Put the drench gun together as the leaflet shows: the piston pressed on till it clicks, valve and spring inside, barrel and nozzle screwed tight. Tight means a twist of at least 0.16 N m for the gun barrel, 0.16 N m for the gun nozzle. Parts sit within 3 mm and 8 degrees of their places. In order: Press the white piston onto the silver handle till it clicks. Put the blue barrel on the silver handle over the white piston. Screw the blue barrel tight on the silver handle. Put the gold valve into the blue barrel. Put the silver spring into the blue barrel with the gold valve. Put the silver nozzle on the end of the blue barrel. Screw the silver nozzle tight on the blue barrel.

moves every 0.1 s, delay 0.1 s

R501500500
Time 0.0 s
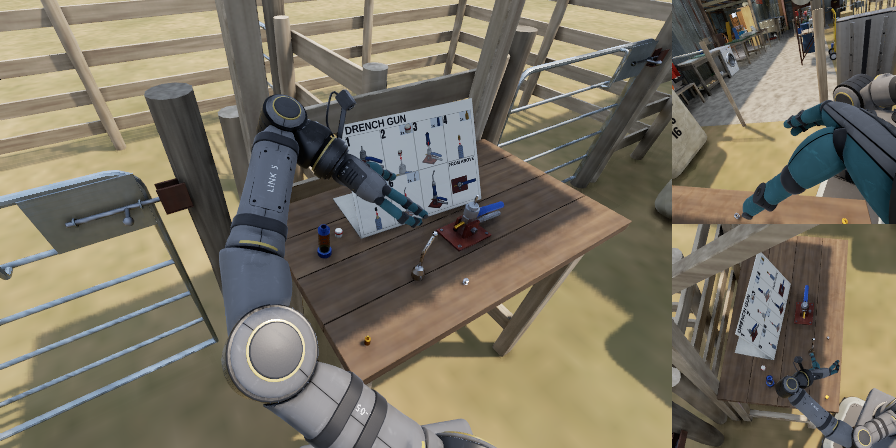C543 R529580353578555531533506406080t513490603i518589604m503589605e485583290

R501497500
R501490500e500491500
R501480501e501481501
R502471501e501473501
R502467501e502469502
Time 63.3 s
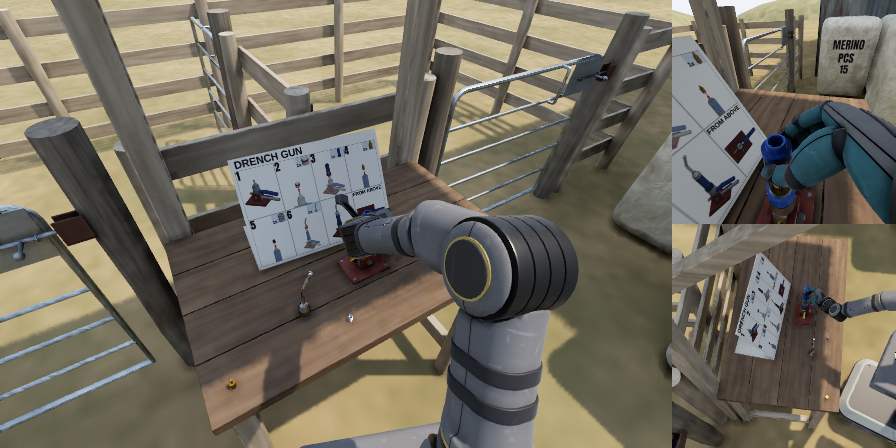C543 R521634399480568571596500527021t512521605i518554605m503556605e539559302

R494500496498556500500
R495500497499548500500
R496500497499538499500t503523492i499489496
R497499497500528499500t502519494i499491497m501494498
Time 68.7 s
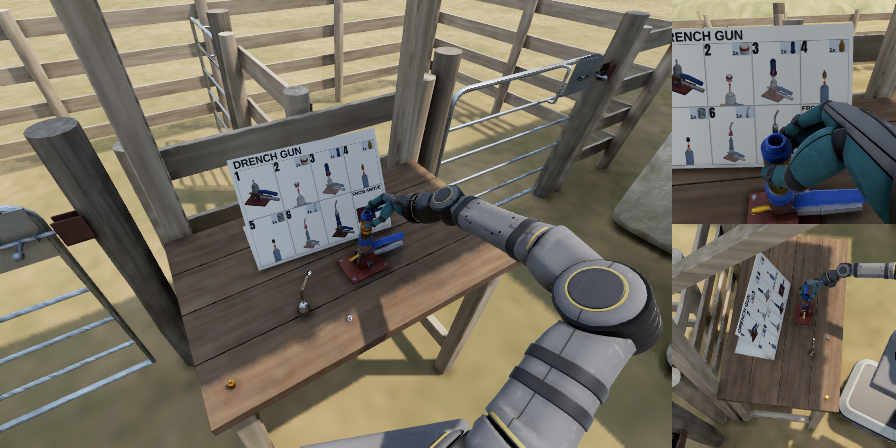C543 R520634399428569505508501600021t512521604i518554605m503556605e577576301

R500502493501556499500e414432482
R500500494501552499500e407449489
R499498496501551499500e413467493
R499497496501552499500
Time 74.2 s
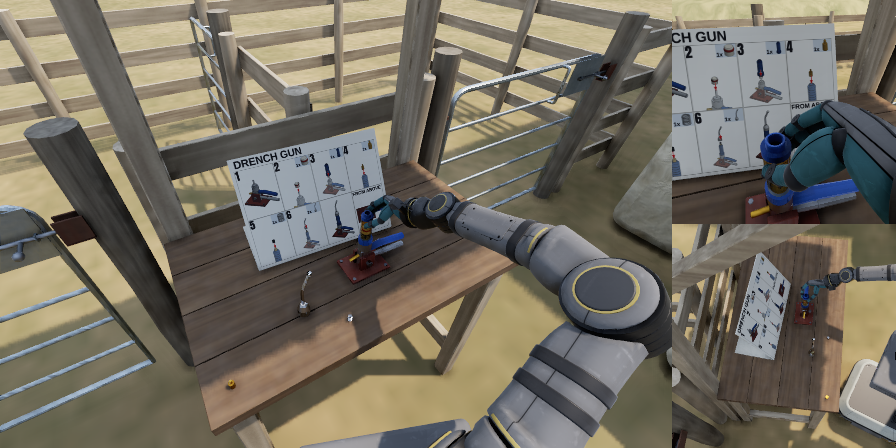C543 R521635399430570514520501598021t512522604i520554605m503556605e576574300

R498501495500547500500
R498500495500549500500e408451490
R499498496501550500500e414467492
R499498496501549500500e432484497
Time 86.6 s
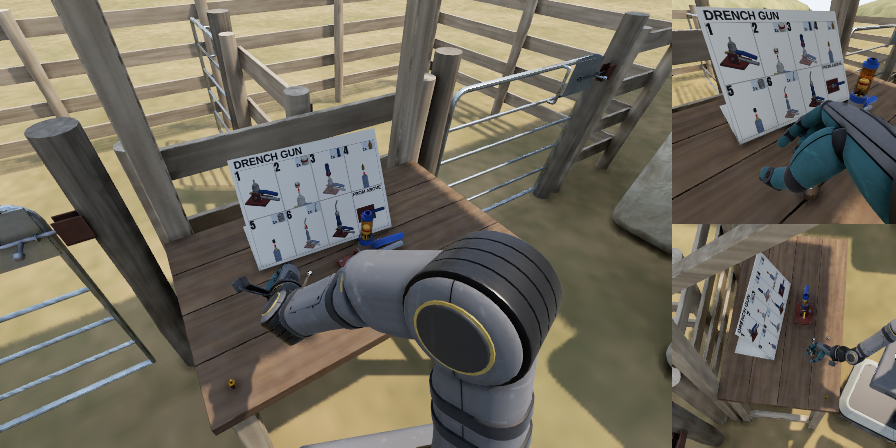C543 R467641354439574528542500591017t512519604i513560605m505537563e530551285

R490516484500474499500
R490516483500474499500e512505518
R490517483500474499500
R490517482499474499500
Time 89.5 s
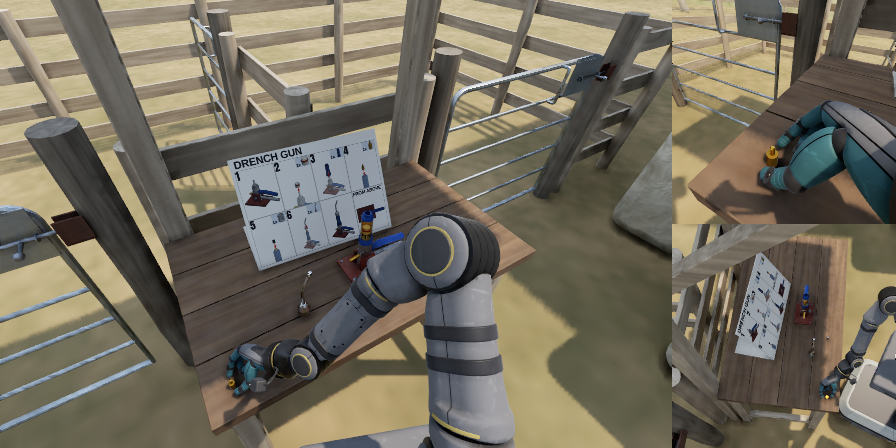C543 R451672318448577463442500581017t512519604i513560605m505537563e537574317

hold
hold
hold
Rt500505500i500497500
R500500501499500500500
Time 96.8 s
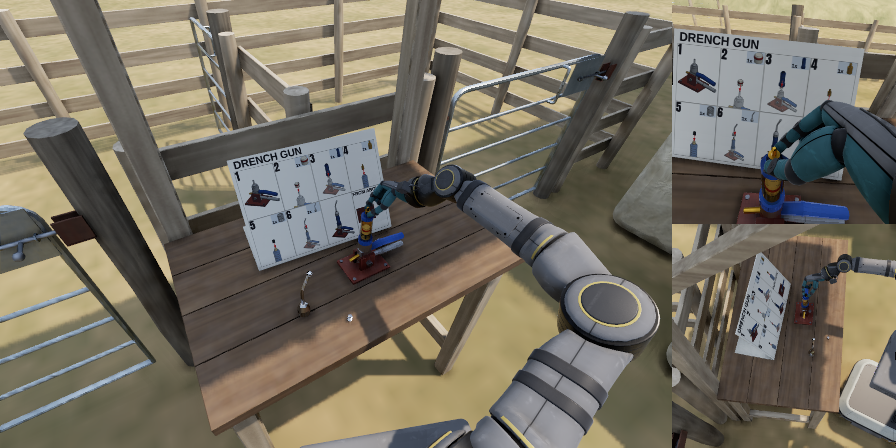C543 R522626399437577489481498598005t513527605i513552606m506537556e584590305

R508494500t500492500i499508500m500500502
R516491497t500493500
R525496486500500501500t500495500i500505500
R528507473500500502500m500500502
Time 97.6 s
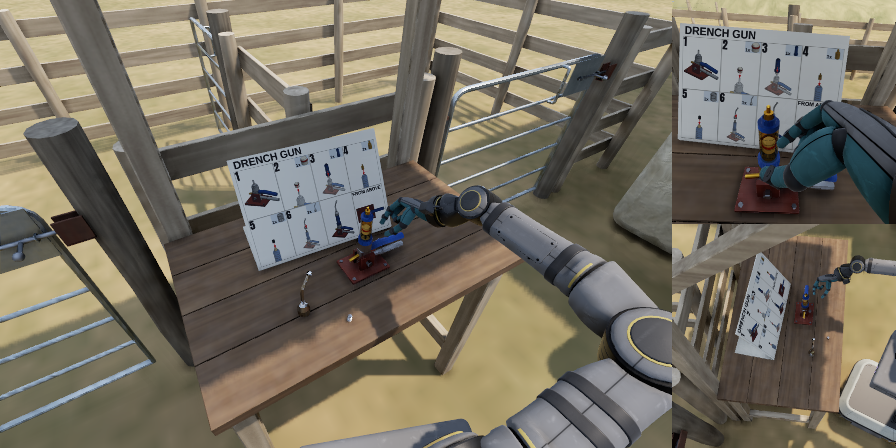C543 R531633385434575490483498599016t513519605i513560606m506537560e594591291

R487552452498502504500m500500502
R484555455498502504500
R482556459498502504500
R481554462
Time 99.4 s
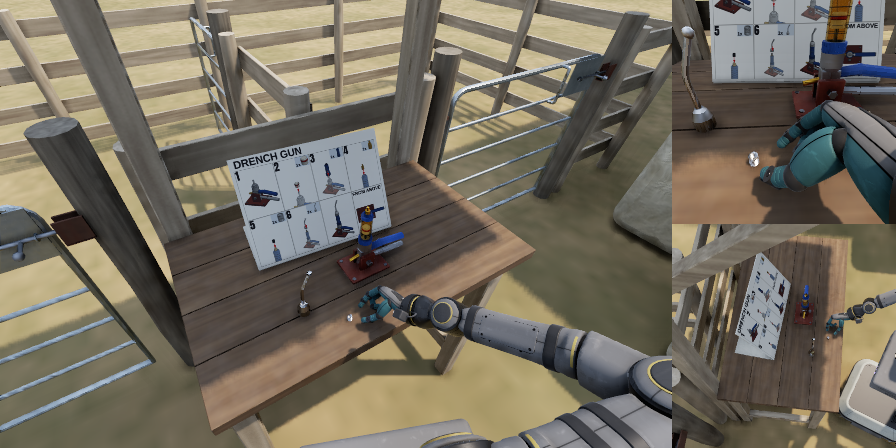C543 R517670358429570491487500599016t512519605i513560606m506537562e599599285

R483509498
R486508499
R489507499
R493504500
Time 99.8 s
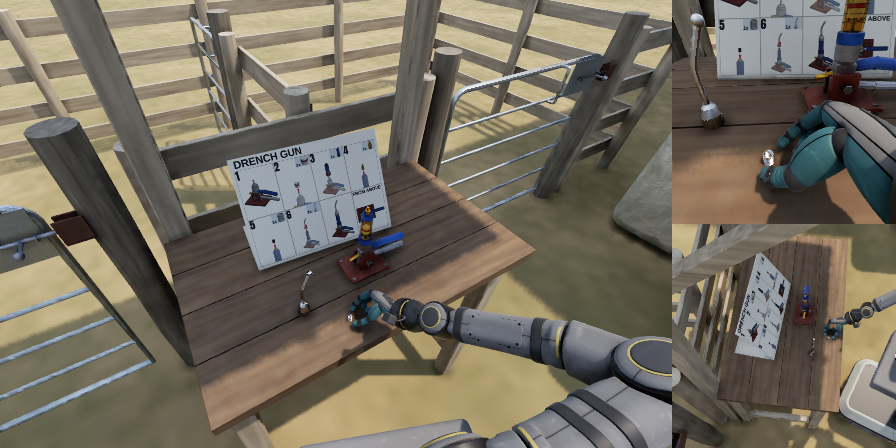C543 R513673357429570490487500599016t512519605i513560606m506537562e597598290

R495503500
hold
R499501500
hold
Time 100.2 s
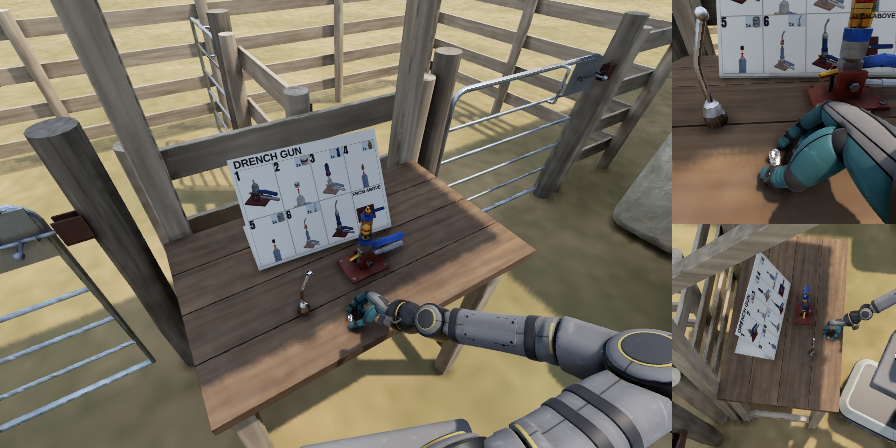C543 R512674357429570491487500599016t512519605i513560606m506537562e596598291

hold
Rt500506500i500493500
hold
Rt500506500i500493500
Rt500506500i501492500
Rt500505500i501493500
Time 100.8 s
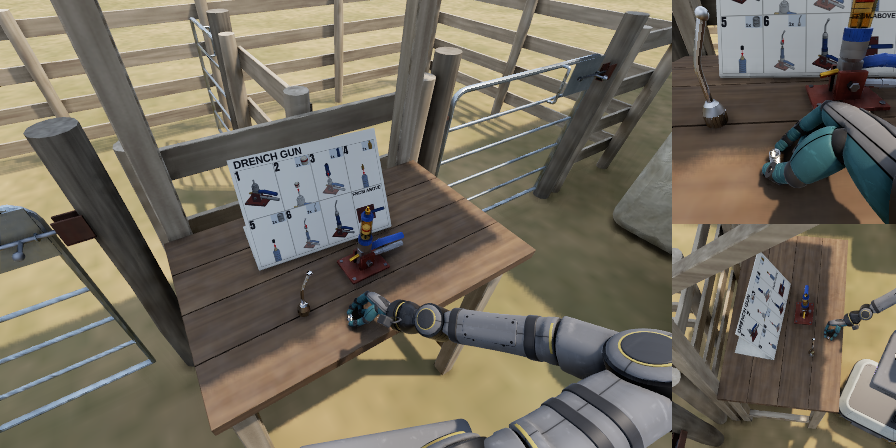C543 R512674357429570491487500599007t513525605i513553606m506537562e596598291

Rt500505500i501492500
Rt500502499
Rt500504498i501495498m500500499
Rm500500498
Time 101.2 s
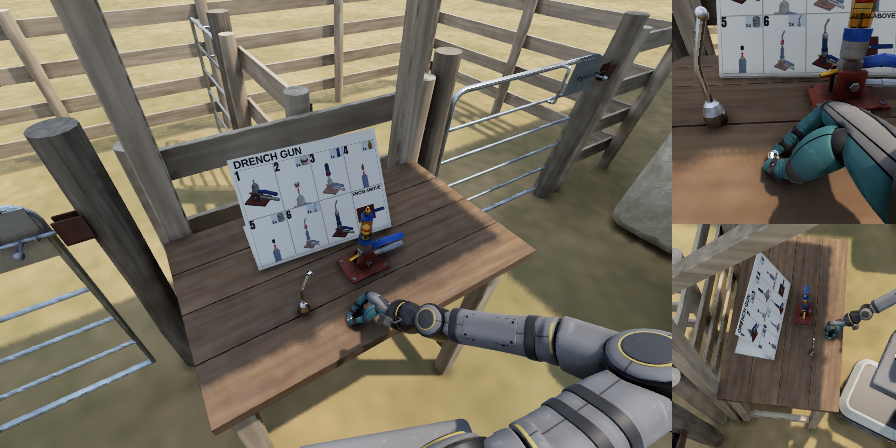C543 R512674357429570491487500599002t513527605i513548607m506537562e596598291

hold
Rm500500498
R500498501
R501491502
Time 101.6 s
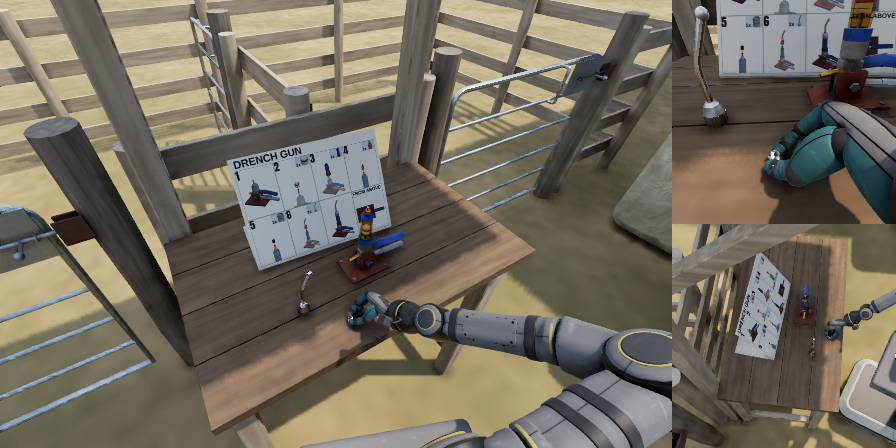C543 R512674357429570491487500599002t512527604i514548606m506537560e596598291

R502481505
R504467509500499501500
R506456515
R508447520
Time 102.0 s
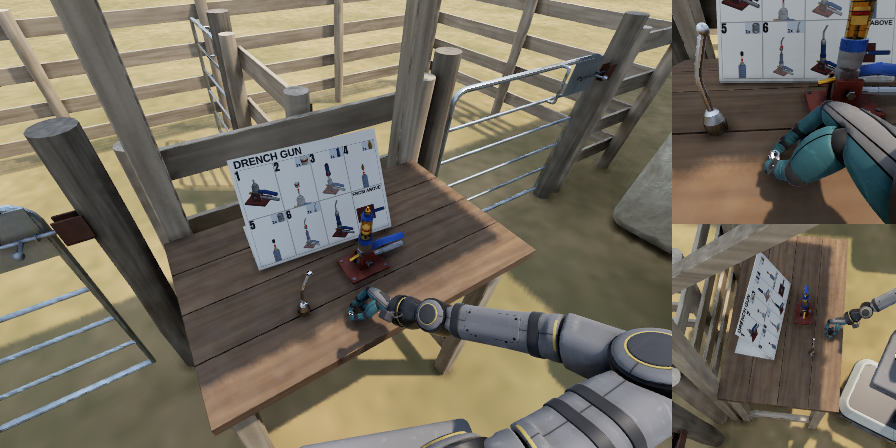C543 R512667359429570490487500599002t512527604i514548606m506537559e596594289

R510441525500498500500
R511438527
R511437529500498500500t501503500e498491495
R512437530500498501500e497494501
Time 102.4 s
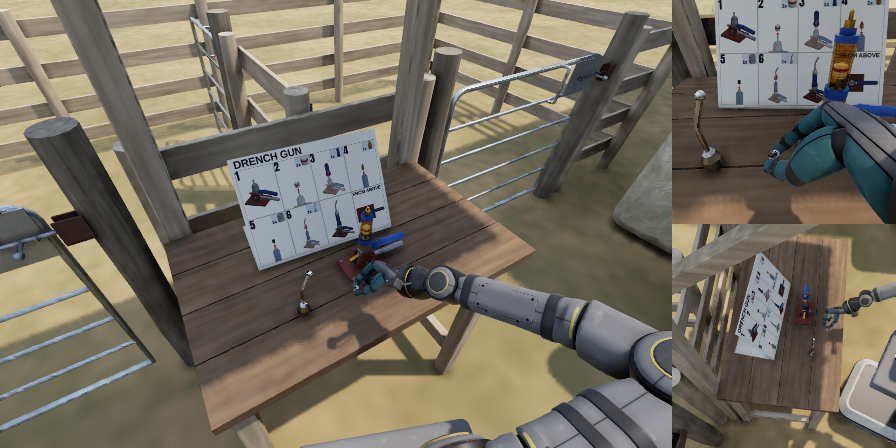C543 R515649366429570489485500599002t512527604i514548606m506537559e595588285

R512438532500498501500e496496506
R512439535500498501500e493495513
R510442538500498500500
R509448543500498500500
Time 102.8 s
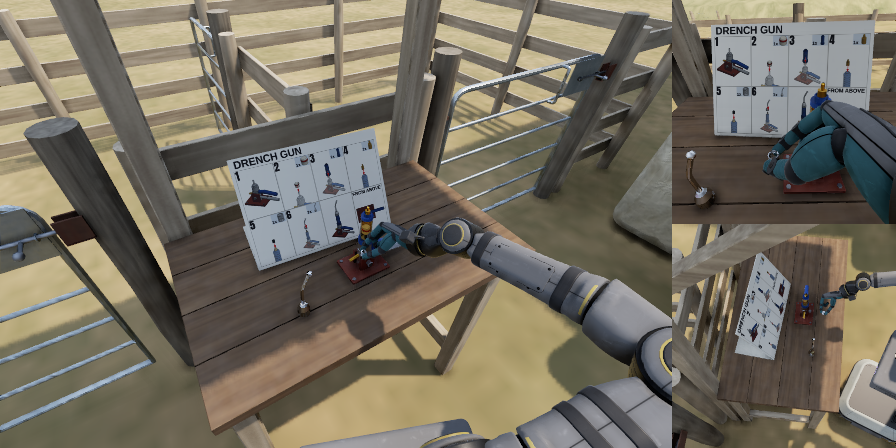C543 R519629376429569487483501599002t513527605i514547606m506537559e593587289

R508456548501498500500
R506472549
R504487546
R502503536
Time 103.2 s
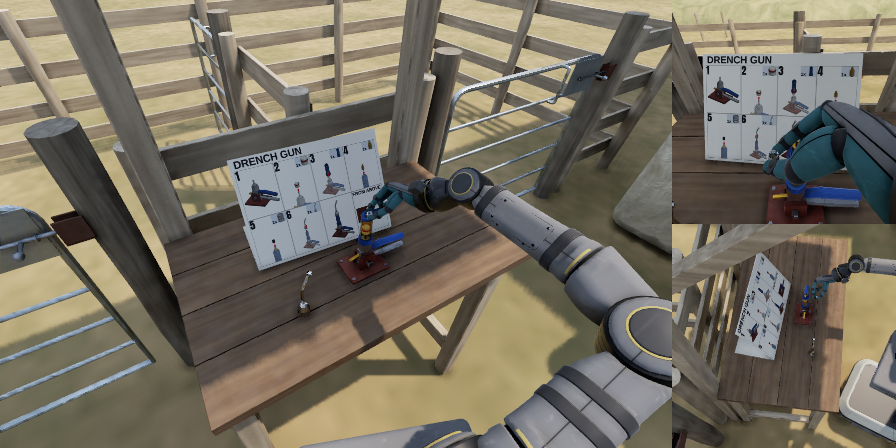C543 R522616391429569486480500598002t513527605i514547606m506537559e587587300

R501511526
R500511515
hold
R500502502500500500500
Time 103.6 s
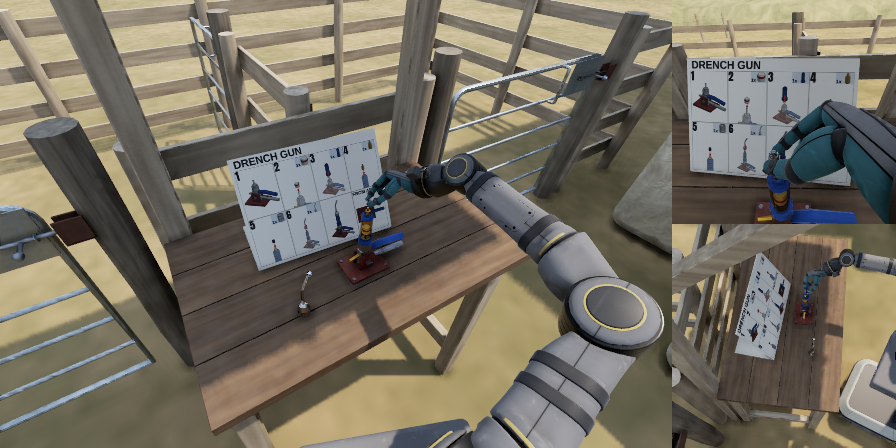C543 R522619399429569486481500598002t513527605i514547606m506537559e584590305

hold
hold
R500500500
R500501501499500499500
R499502502498500499500
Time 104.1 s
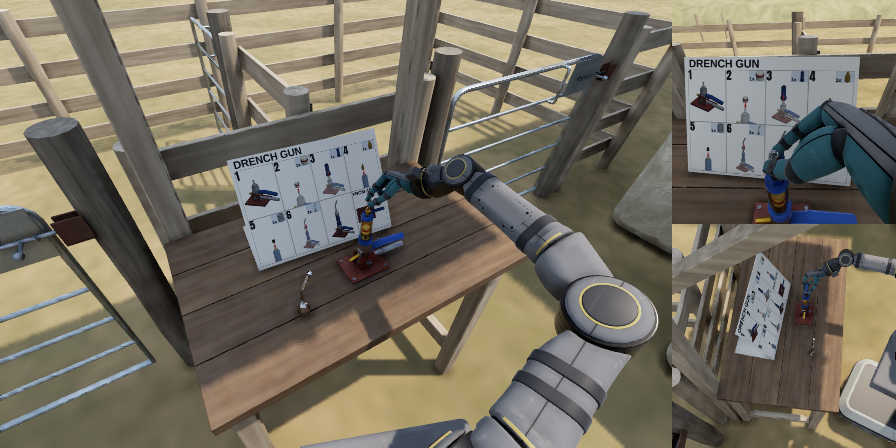C543 R522619399429569486480500598002t513527605i514547606m506537559e584590306

R499503502497500498500
R499504502
R500505501
R500505500
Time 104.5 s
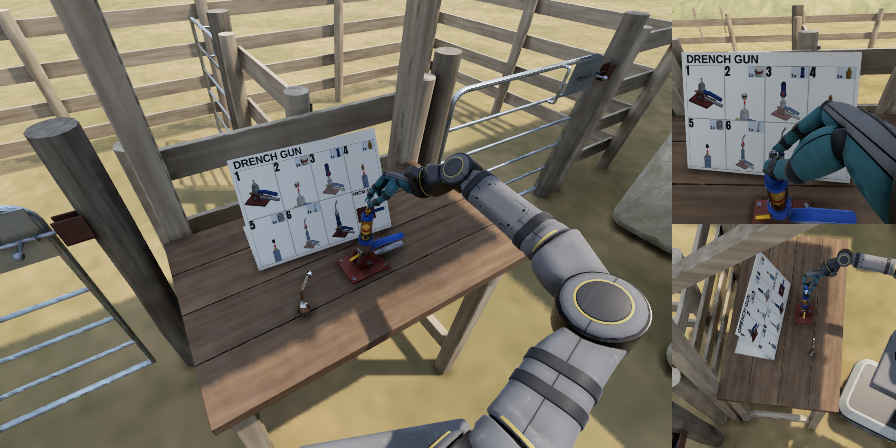C543 R522620400431570484480503598002t513527605i514547606m506537559e583590307

R500504500
R500504500
R500505500
R500506500
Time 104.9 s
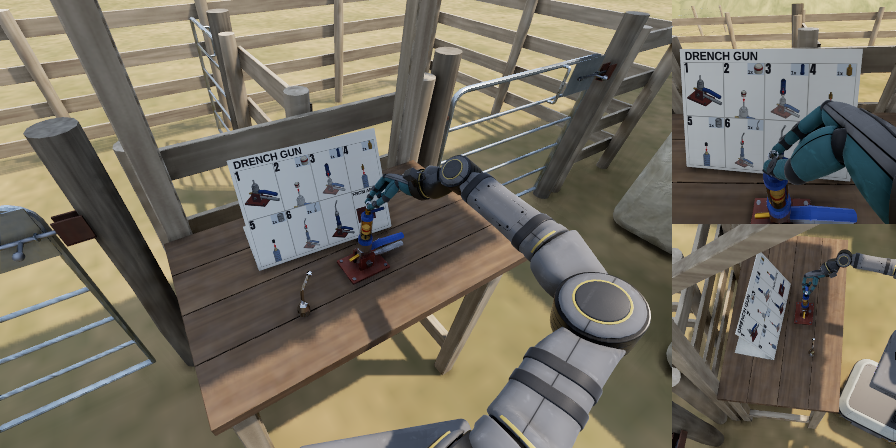C543 R522622400431570484481503598002t513527605i514547606m506537559e583591307

R500505500
R500504500
R500503500
hold
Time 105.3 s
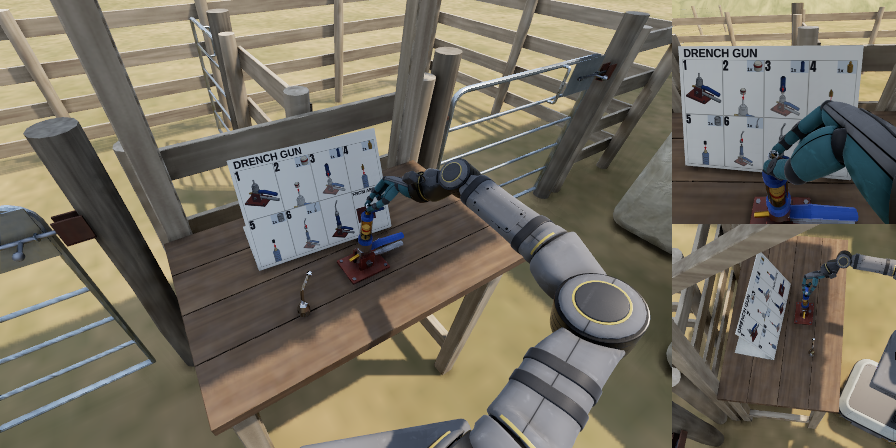C543 R522623400431570484481503598002t513527605i514547606m506537559e583591307

hold
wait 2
Rt500502500i500499500
Rt499500500i500499500
R500500500t500499500i500501500
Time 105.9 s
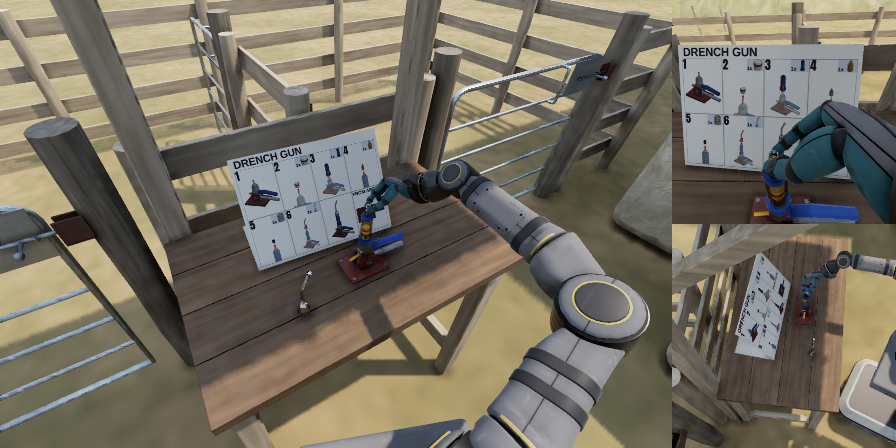C543 R522624400431570484481503598003t513527605i514548606m506537559e583591307

Rt500498500i500501500
Rt501497500i500503500
R500499500i500503500
R503496501t500493499i499509499m500500501
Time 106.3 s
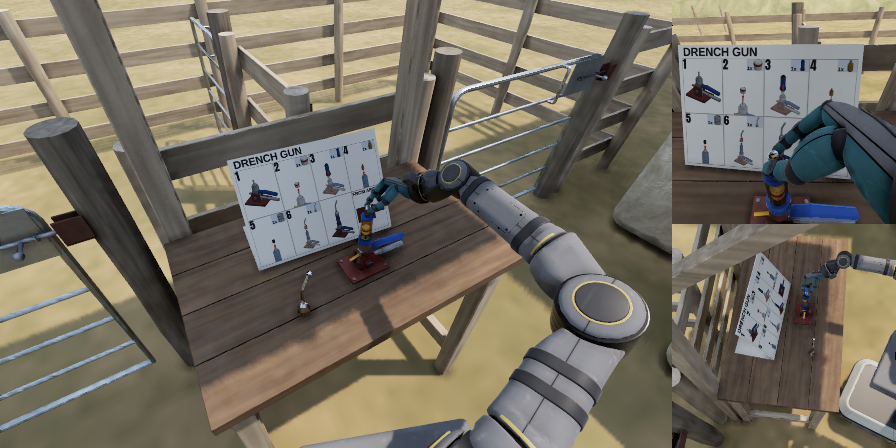C543 R522624400431570484481503598006t513524605i514550606m506537559e583591307

R507491502t499495499i499509499m500500502
R512485503
R517479504t500499500
R519477504m499500501
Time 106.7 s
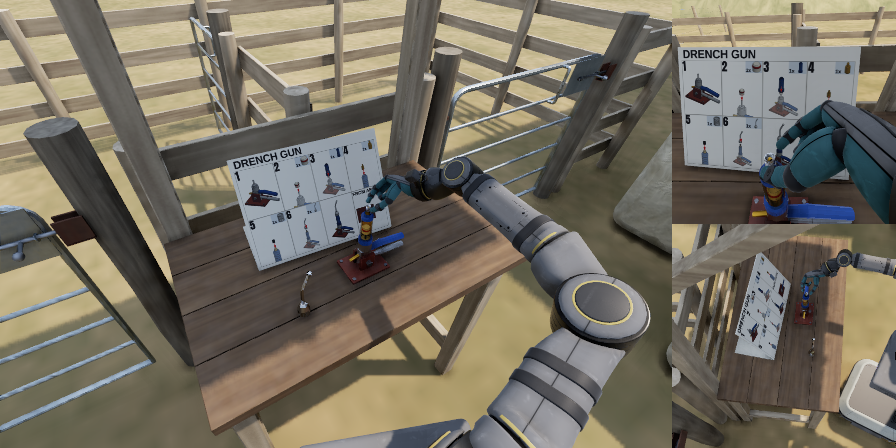C543 R524621400431570484481503598016t512519604i513558605m506537561e583591307

R518477504e499499501
R513484503
R507491502m500500501
hold
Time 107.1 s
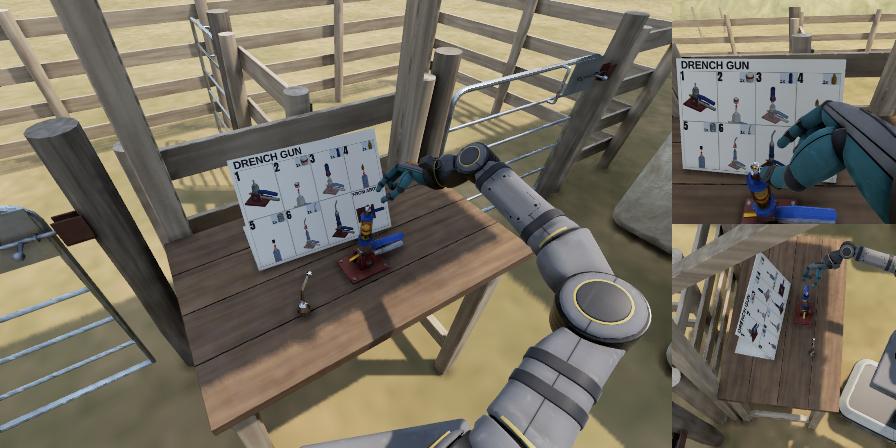C543 R529615401431570484480503598016t513519605i513559605m505537562e583590307

hold
hold
hold
Re496490498
Re491480497
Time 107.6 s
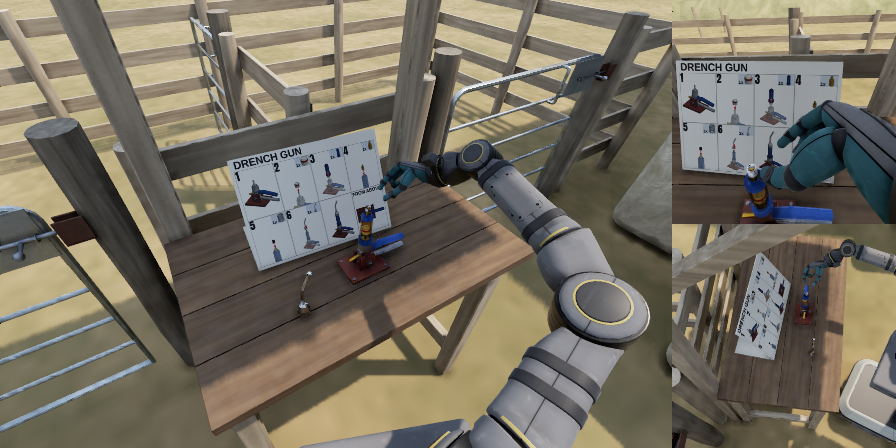C543 R530614402430570484480503598016t513519605i513559605m505537562e583590307

Re486473497
Re483471497
Re480472498
Re478473499
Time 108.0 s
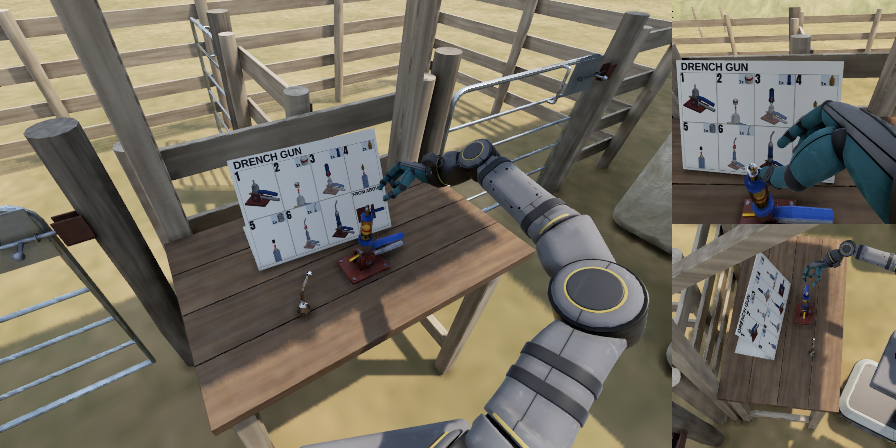C543 R529614401431570484480503598016t513519605i513559605m505537562e578581306

Re477475500
Re481481500
hold
hold
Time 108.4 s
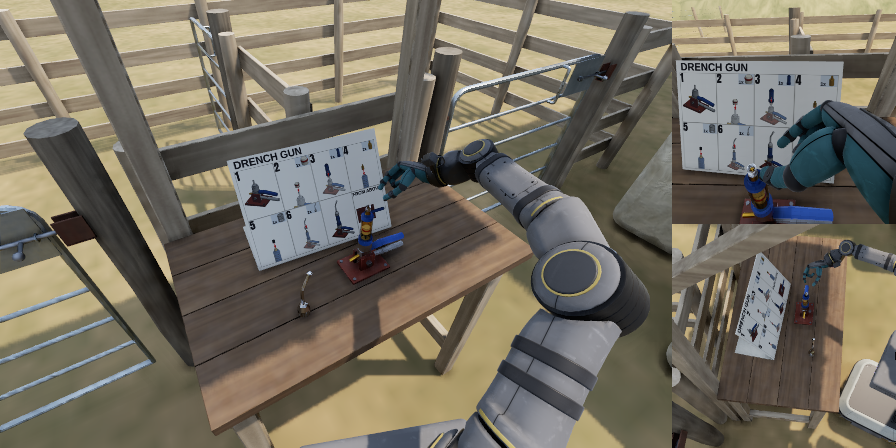C543 R529614402431570484480503598016t513519605i513559605m505537562e572575306

hold
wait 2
Rt500498500i500504501m500500502
Rt500489502i500511502m499502516
Rt500479501i501522501m498519535
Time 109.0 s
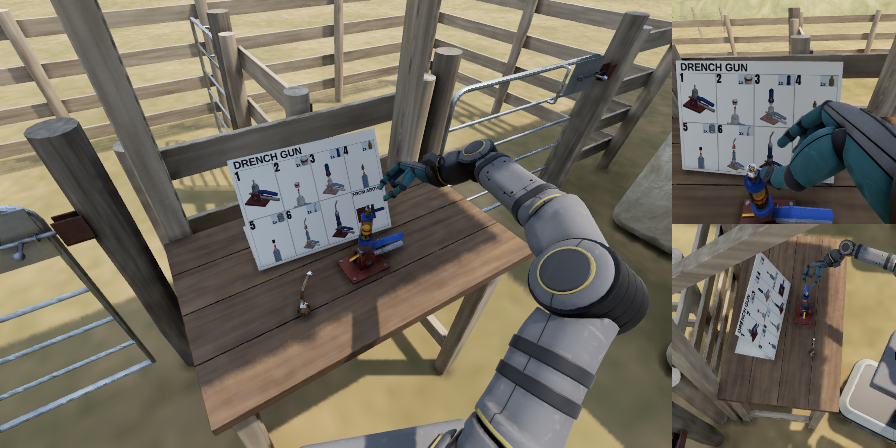C543 R529614402431570484480503598020t513517605i513564606m505536566e571575306

Rt500475499i504524499m498540540
Rt500480497i502517498m499550527
Ri504509497m500532509
Rm500520500
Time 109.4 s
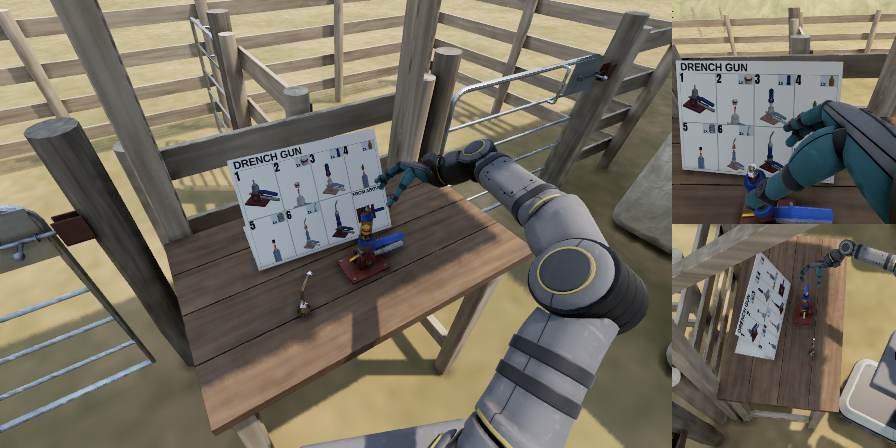C543 R529614402431570484480503598079t513492604i516587605m503581606e571575306

Ri502503499
hold
R499498499t500504501i500491501m500494499
R495493495t500510501i500484502m500489500
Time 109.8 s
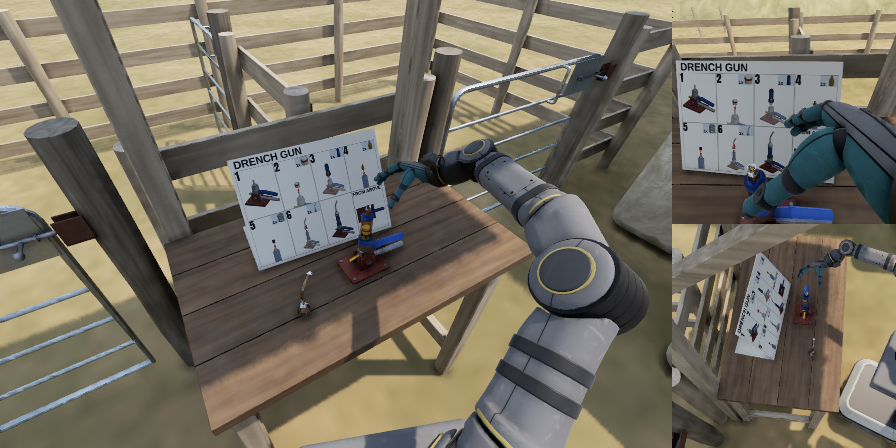C543 R529614401431570484480503598080t512490604i517588604m503588605e571574306

R486491488t500513501i500484501m500488500
R473494479500499500500t500513500i500494500m500488500
R460502471500497500500t500510500i500496500m500495500
R452514466500494500500t500505500i500497500m500495500
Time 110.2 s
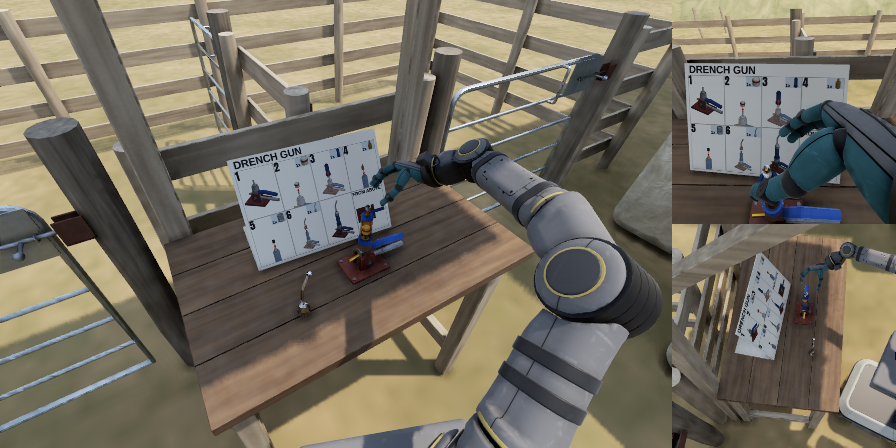C543 R523612396431570483480503598056t513505605i517574605m503574605e570570302

R450525463500491501500t500503500m500499500
R453537463501489501500t500509500i500493500m500496500
R457545465501488501500t500501500i500499500m500499500
R464553469501487501500t500499500i500501500m500499500
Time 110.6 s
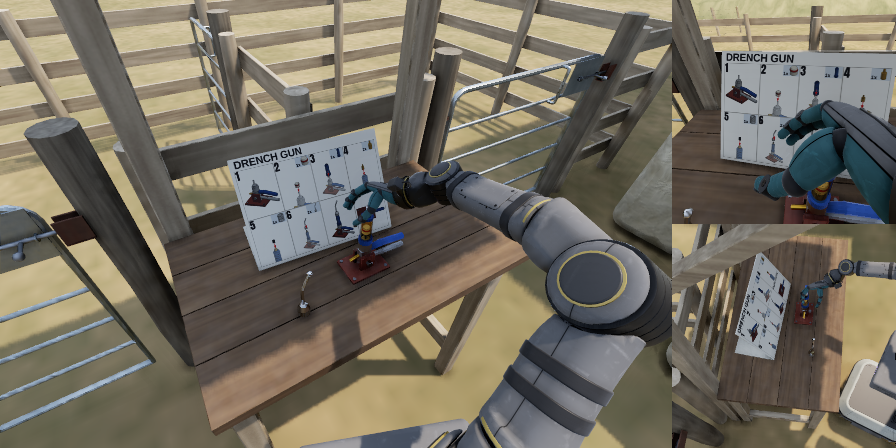C543 R508622384432570477470502595045t513512605i517568605m503571605e571568299

R469559472500487501500
R474563475500486501500
R478566477501487500500
R480566479501488500500
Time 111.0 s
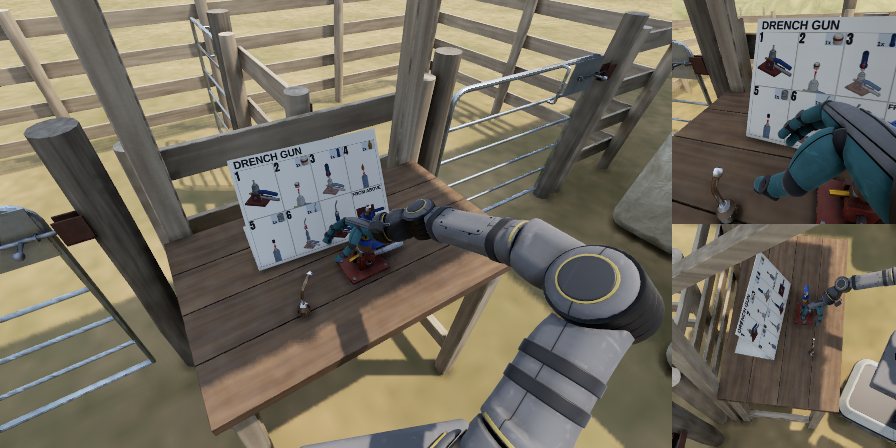C543 R499642376436569468456501590050t512508605i517571605m503571605e575578305

R483564481501489500500
R485558484500491500500
R488550487500493500500
R489540489
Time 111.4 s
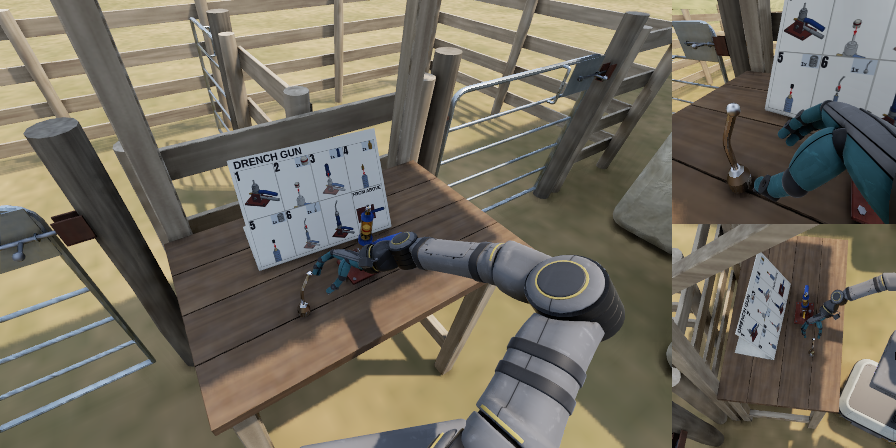C543 R494661370439569461447500584050t512508605i517571605m503571605e577590312

R492528492
R495516495
R498507498
hold
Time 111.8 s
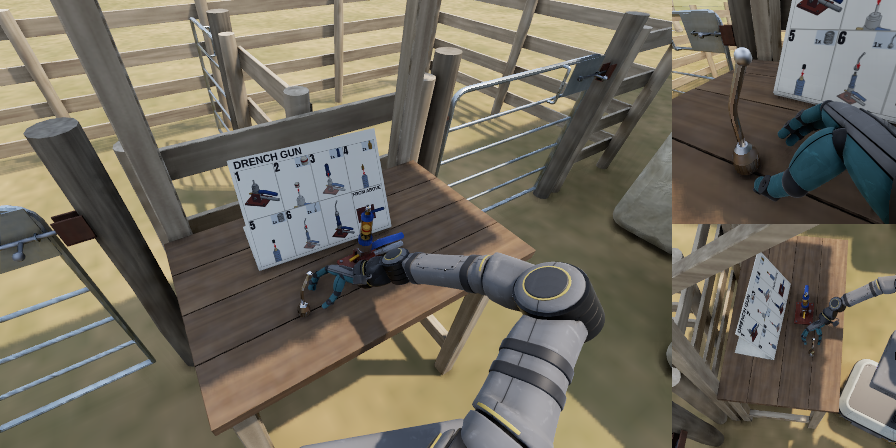C543 R492668368440569460445500584050t512508605i517571605m503571605e577595314

hold
hold
R493502496
R486506491501500500500
R481508488
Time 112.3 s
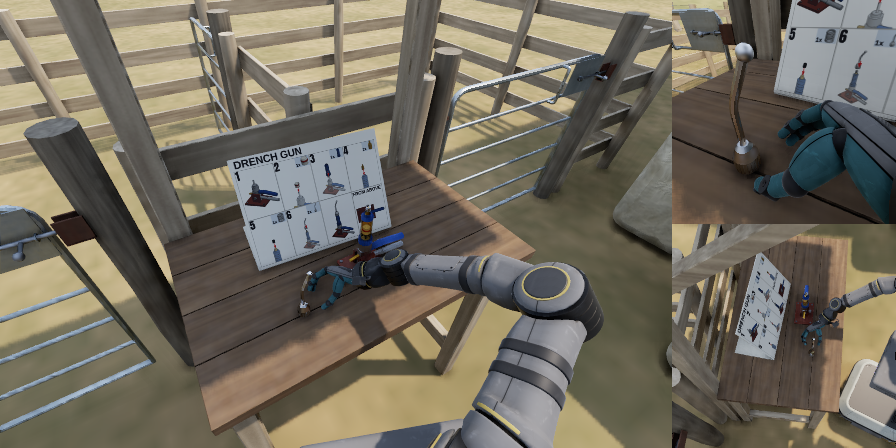C543 R489669366440570460445500584050t512508605i517571605m503571605e577595315

R480509487
R484507490
R487506492
R492505495
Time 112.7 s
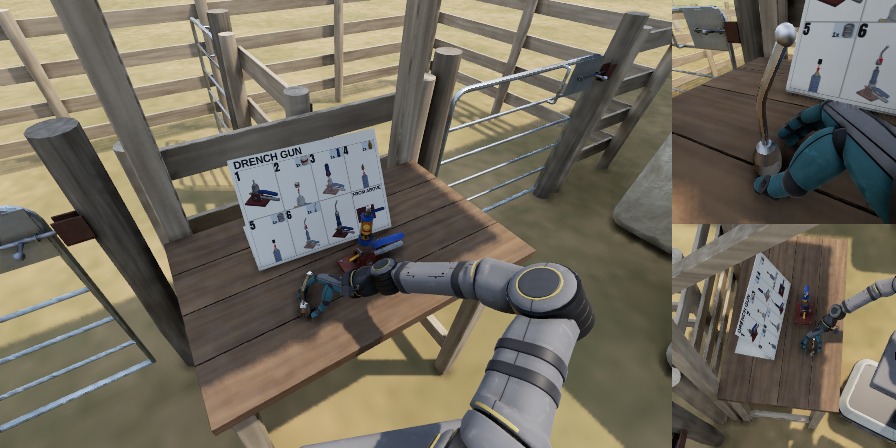C543 R484672363440570461445500584050t512508605i517571605m503571605e576597316

R495503497
R498502498
hold
hold
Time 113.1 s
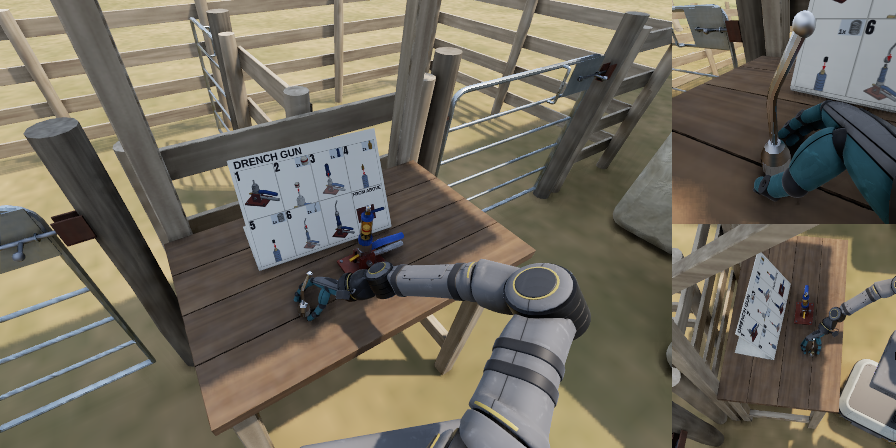C543 R483673362440570461445500584050t512508605i517571605m503571605e575598317

Rm500499500
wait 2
Rt500505500i500495500m500495500
hold
Ri500495500m500495500
Rt500504500i500495500m500495500
